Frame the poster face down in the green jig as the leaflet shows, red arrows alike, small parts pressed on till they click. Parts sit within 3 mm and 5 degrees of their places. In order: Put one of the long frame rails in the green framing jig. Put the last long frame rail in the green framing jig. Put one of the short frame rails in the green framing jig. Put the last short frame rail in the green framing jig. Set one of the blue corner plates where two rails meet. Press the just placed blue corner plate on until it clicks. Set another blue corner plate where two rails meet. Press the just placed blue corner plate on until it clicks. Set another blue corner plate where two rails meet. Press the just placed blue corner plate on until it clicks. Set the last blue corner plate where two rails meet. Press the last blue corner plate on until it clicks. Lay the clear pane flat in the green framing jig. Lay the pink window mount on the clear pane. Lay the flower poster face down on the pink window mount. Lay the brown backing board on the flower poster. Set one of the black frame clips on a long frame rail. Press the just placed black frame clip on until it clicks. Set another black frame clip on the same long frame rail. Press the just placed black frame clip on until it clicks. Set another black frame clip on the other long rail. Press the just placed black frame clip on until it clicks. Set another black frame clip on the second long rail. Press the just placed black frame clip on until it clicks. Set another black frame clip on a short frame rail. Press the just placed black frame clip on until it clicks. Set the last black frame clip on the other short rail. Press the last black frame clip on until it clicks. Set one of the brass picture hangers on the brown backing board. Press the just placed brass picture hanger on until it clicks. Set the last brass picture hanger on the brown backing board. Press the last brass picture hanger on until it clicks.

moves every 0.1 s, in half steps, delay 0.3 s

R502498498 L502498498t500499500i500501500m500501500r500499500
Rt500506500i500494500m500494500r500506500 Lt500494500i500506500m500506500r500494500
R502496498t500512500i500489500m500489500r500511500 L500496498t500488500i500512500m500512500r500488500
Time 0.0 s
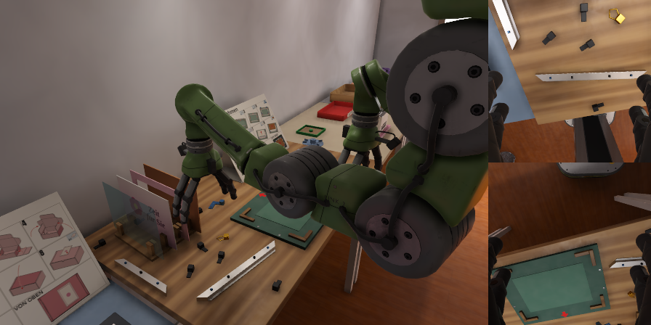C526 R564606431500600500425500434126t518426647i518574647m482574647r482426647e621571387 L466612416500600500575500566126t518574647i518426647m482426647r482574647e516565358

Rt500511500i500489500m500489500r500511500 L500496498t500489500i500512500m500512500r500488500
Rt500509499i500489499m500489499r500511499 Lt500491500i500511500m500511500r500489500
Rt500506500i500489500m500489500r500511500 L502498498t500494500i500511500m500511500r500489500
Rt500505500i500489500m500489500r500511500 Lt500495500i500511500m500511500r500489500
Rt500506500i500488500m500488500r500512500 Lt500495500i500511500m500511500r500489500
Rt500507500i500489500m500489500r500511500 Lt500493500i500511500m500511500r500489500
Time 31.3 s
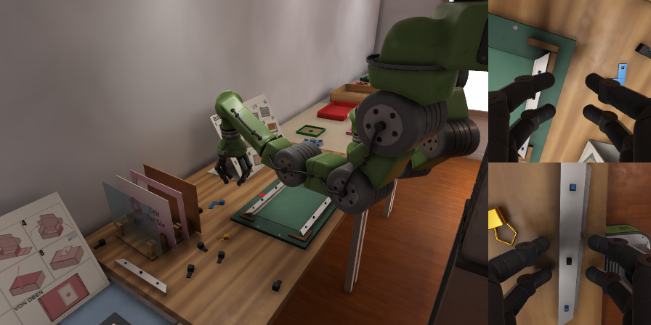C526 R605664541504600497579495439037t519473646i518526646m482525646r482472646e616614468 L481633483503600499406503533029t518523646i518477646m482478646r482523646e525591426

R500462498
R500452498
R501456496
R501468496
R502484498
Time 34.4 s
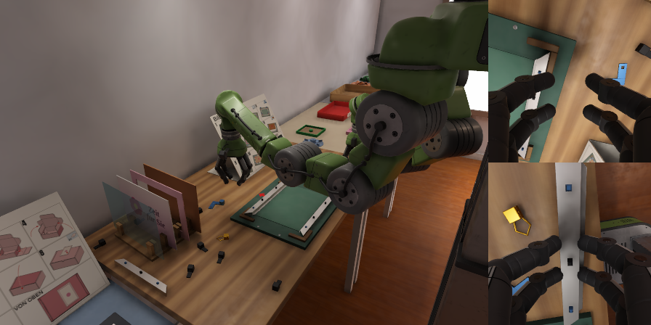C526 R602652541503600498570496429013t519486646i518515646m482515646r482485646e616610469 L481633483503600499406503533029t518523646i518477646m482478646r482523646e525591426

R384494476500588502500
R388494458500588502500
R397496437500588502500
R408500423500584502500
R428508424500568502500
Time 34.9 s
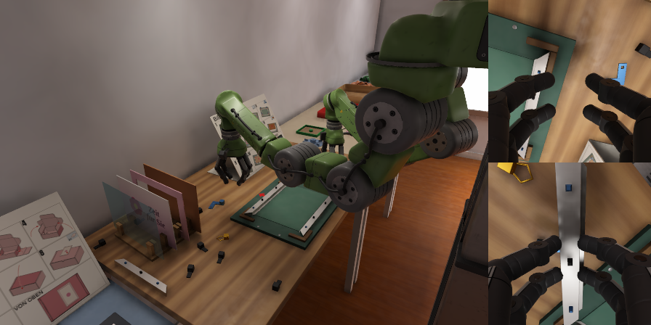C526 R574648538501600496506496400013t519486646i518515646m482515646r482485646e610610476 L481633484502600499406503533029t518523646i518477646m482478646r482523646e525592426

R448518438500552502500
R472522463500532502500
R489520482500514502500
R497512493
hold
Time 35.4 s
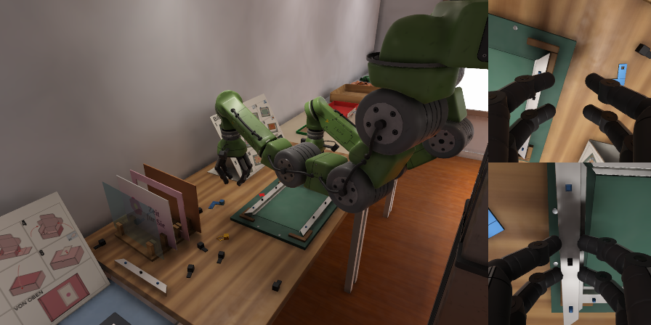C526 R554651520498600497446497416013t519486646i518515646m482515646r482485646e606615472 L481633483502600499406503533029t518523646i518477646m482478646r482523646e525592426

R502498498498500502500
hold
hold
R502510498502498498500
R502522498e503508496
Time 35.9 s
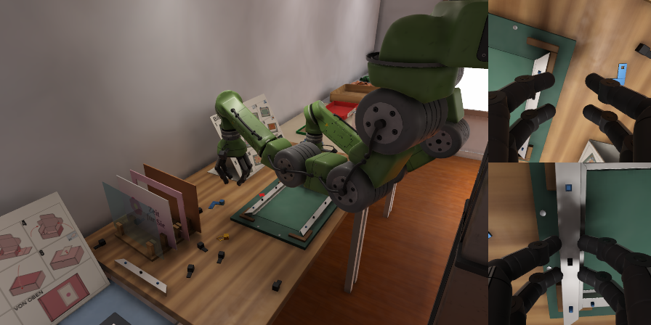C526 R553653519497600496443495418013t519486646i518515646m482515646r482485646e607618472 L481633483503600499406503533029t518523646i518477646m482478646r482523646e525592426

R502522498502498498500e503506496
R502518498e503504496
R499510496e502502498
R497502491e500500498
R499504494e500502498
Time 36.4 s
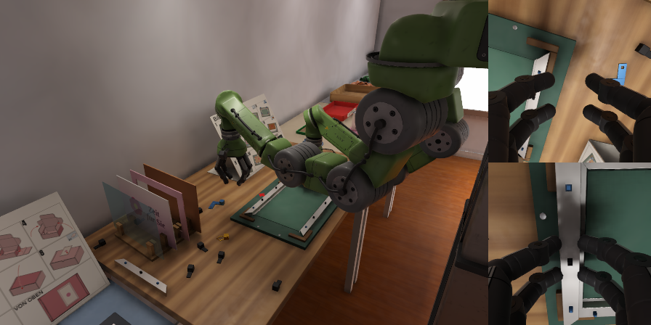C526 R553658519498600497444497417013t519486646i518515646m482515646r482485646e607619471 L481633483503600499406503533029t518523646i518477646m482478646r482523646e525592426

R500510498t500516493i500476489m500477490r500523489
R500512500t500505498i500491497m500492497r500508497
R502508500t500499500i500501500m500501500r500499500
Rt500499500i500501500m500501500r500499500
R502500498t500499500i500501500m500501500r500499500
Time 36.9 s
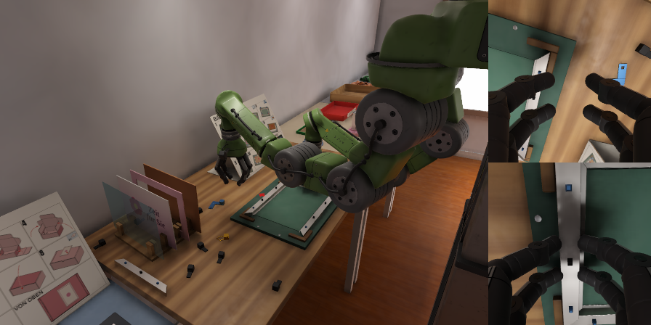C526 R553660519498600498444497417014t519486646i518515646m482515646r482485646e608620470 L481633483503600499406503533029t518523646i518477646m482478646r482523646e525592426

Rt500498500i500501500m500502500r500498500
Rt500495500i500505500m500505500r500495500
Rt500494500i500506500m500506500r500494500
R500498498i500504500m500504500
hold
R500492498r500499500 L504502489t500505500i500495500m500494500r500505500
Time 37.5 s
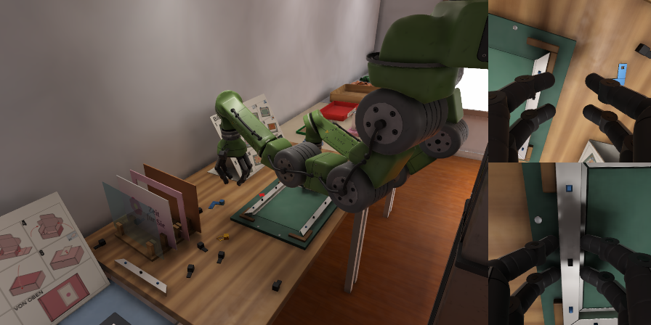C526 R553661519498600498444497417021t519482646i518519647m482519646r482482646e608621470 L481633483503600499406503533029t518523646i518477646m482478646r482523646e525592426

R500484498 L509508473
R501470496e497496504 L509518447500496500500e520512457
R503454496e495500505 L510530419500488500500e528518436
R500450498 L499538400500482500500
R500462498 L480538393500476500500
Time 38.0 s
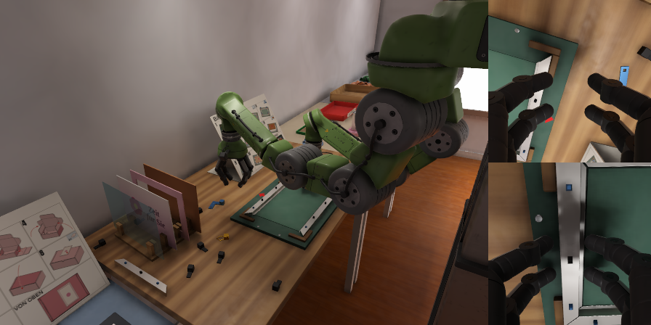C526 R553660519498600498444497417030t519477646i518523647m482523646r482477646e608620470 L482634481502600499406503533036t518526646i518474646m482474646r482526646e527593424

R500476498 L462532394500470498500
L447526397500468498500
L440522402498468500500
L436520401498468500500
L434516401498468500500
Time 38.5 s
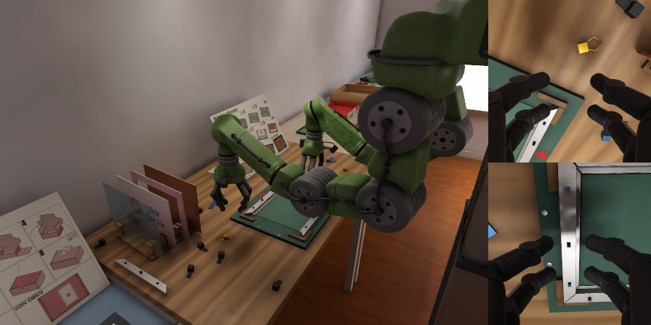C526 R553650519498600498444497417030t519477646i518523647m482523646r482477646e606615471 L479643455503600501401503515039t518527646i518473646m482472646r482528646e532601406

L432514401498466502500
L428514404500464502500
L423512407500460500500
L415510416500452500500
L407506431500442500500
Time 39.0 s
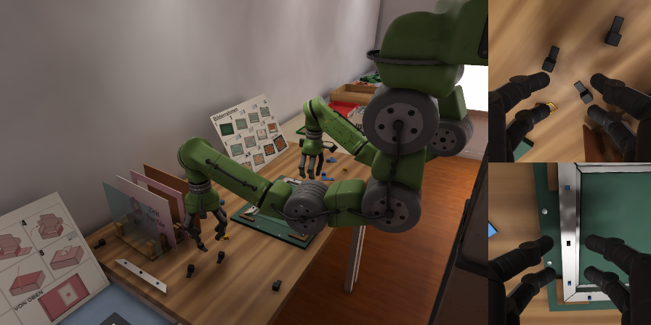C526 R553650519498600498444497417030t519477646i518523647m482523646r482477646e606615472 L461648428503600501401504484039t518527646i518473646m482472646r482528646e527604396

L405504451498436500500
L408504471498434502500
L427504489500444502500
L455502500500462502500
L481502505499482504500
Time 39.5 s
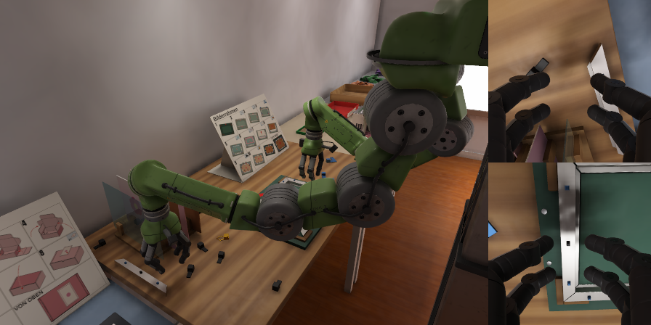C526 R552650519498600498444497417030t519477646i518523647m482523646r482477646e606615472 L437651408504600503421506439039t518527646i518473646m482472646r482528646e509601391

L495500503499494504500
hold
hold
hold
hold
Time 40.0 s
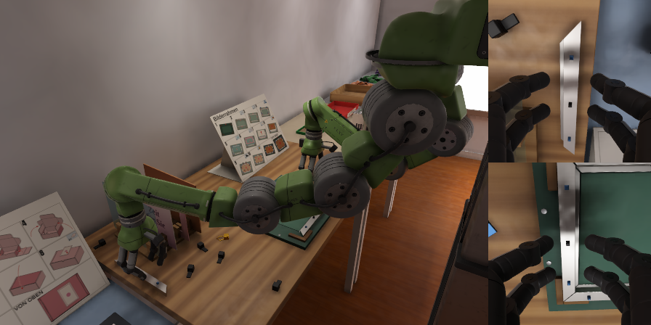C526 R552649519498600498444497417030t519477646i518523647m482523646r482477646e607615471 L425653406503600504443504418039t518527646i518473646m482472646r482528646e500597391

L504498503
R504500503 L506496503
hold
hold
hold
L500516500t500498500i500502500m500502500r500498500
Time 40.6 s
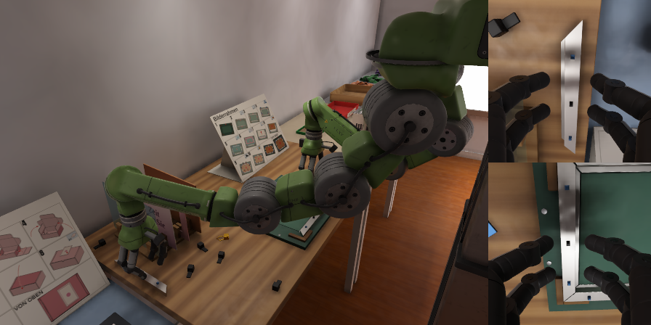C526 R553650519499600498444497417030t519477646i518523647m482523646r482477646e606615472 L425653407502600504443504418039t518527646i518473646m482472646r482528646e500597391

L500534498i500503500m500503500r500497500
L501538496t500491498i500514497m500514497r500486497
L500534498500498500500t500497500i500503500m500503500r500497500
L502528498t500497501i500503501m500503501r500497501
L504520499t500498502i500501502m500501502r500499502
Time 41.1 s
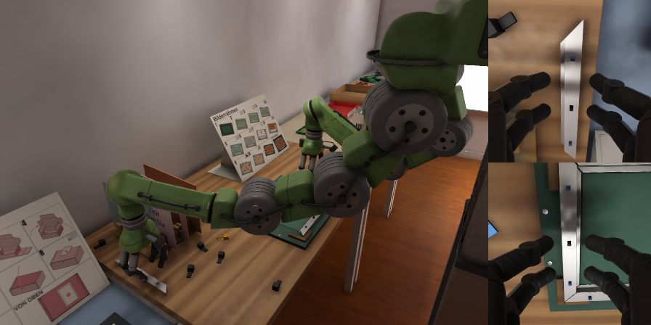C526 R553650519498600498444497417030t519477646i518523647m482523646r482477646e606615472 L425657407502600504443504418036t518526646i518474646m482473646r482526646e500598391

L502510500t500497501i500503501m500503501r500497501
L502504500t500495500i500505500m500505500r500495500
Lt500494500i500506500m500505500r500495500
Lt500494500i500505500m500505500r500495500
Lt500499500i500501500m500502500r500499500
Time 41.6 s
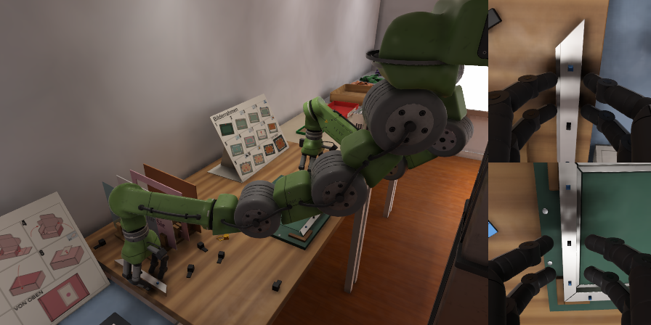C526 R553650519498600498444497417030t519477646i518523647m482523646r482477646e606615472 L425664406503600504444505418023t518520647i518481647m482480647r482519647e500600391

Lt500491496i500514494m500513495r500487495
Lt500483491i500525487m500525488r500476488
Lt500477488i500533482m500532482r500468482
L502496500m500531483
L502484500i500531483
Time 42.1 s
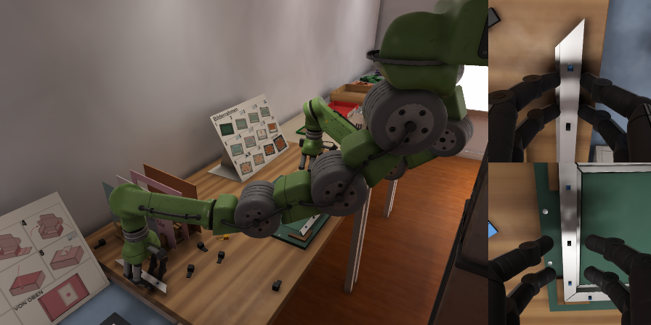C526 R553650519498600498444497417030t519477646i518523647m482523646r482477646e606615472 L425664406503600504443504418015t518516647i518484647m482484647r482516647e500600391

L504468499m500530484r500470484
L509448497
L515436495
L533438486
L557454474
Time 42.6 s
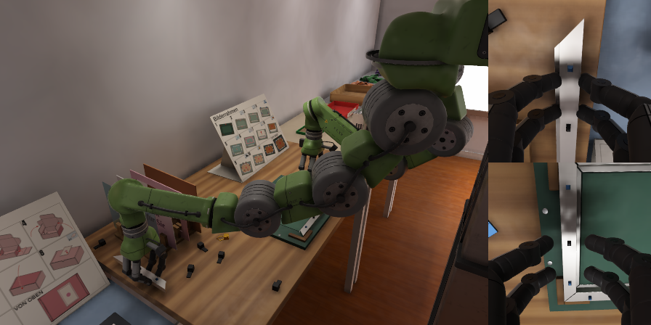C526 R553650519499600498444497417030t519477646i518523647m482523646r482477646e606615472 L425660406502600504443504418014t518515646i518485646m482485646r482515646e500599391

L584474464
L605490460498498500500
L613500467
L617504482
L614508510
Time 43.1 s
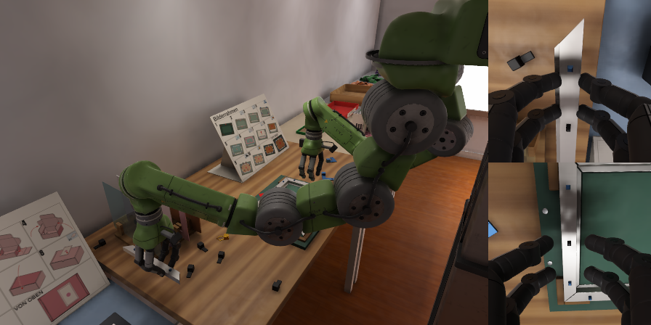C526 R553650519499600498444497417030t519477646i518523647m482523646r482477646e606615472 L439648400501600504444504417014t519515646i518485646m482485646r482515646e510603388

L609508538501500496500
L601506559
L597504572
L591502581
L589500585
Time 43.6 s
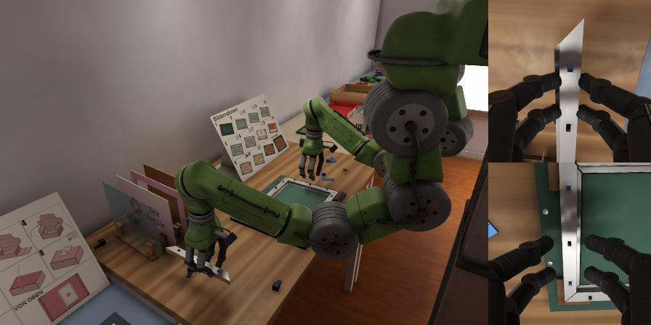C526 R553650519499600498444497417030t519477646i518523647m482523646r482477646e606615472 L469649402501600503444503417014t519515646i518485646m482485646r482515646e538611385

L586498586
L586498590
L584498590
L584498590
L582500590
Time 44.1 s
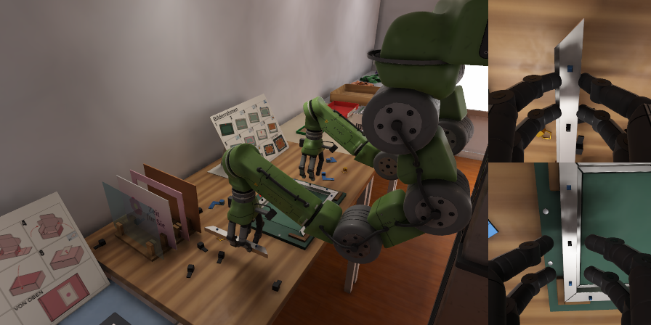C526 R553650519499600498444497417030t519477646i518523647m482523646r482477646e606615472 L493649425501600503444503417014t519515646i518485646m482485646r482515646e553613385

L578502587500502498500
L568512575
L553520558502502498500
L533522534
L516520513502502498500
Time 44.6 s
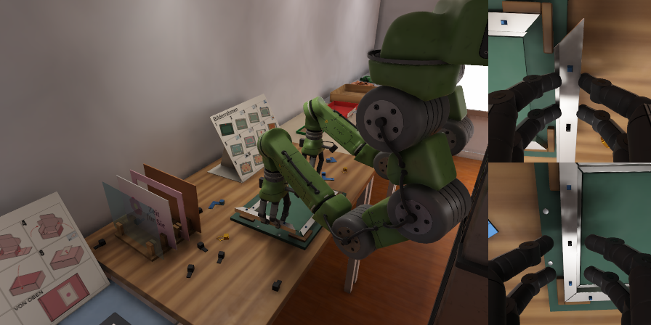C526 R553650519498600498444497417030t519477646i518523647m482523646r482477646e606615472 L514649449502600502444503417014t519515646i518485646m482485646r482515646e555615389

L506512503
hold
hold
hold
hold
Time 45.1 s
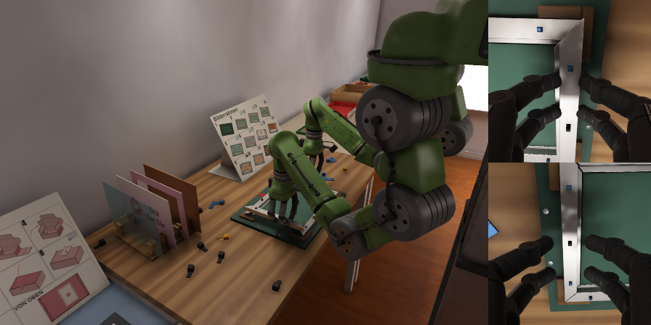C526 R553650519498600498444497417030t519477646i518523647m482523646r482477646e606615472 L520654456502600503443504418014t519515646i518485646m482485646r482515646e554619392

L501500496
hold
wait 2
L500508498500500502500
L498516498
L498518500
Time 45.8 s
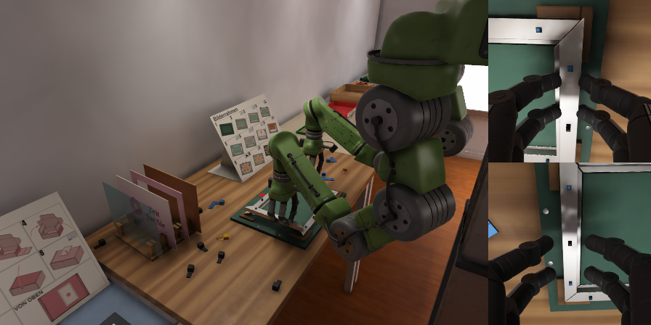C526 R553650519498600498444497417030t519477646i518523647m482523646r482477646e606615472 L520654455503600503443504418014t519515646i518485646m482485646r482515646e554619391

L500516500e502502500
L504510501e502498500
L506504503e502496500
L504504503e500498500
L502510498t500484493i500524489m500523489r500476489e502500498
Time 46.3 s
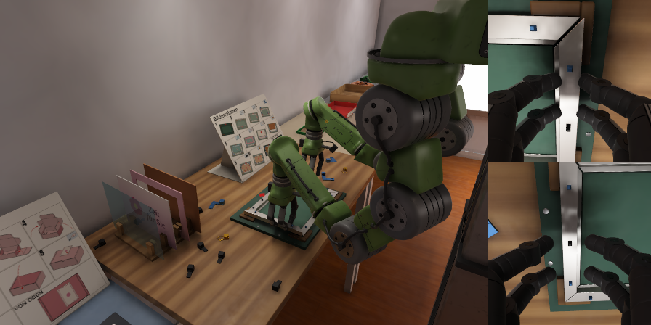C526 R553650519498600498444497417030t519477646i518523647m482523646r482477646e606615472 L519658456502600503443503418014t519515646i518485646m482485646r482515646e555621391

L501512496t500494498i500509497m500508497r500492497e503502496
L501510496t500501500i500499500m500499500r500501500
Lt500501500i500499500m500499500r500501500
Lt500502500i500499500m500499500r500501500
Lt500502500i500498500m500498500r500502500
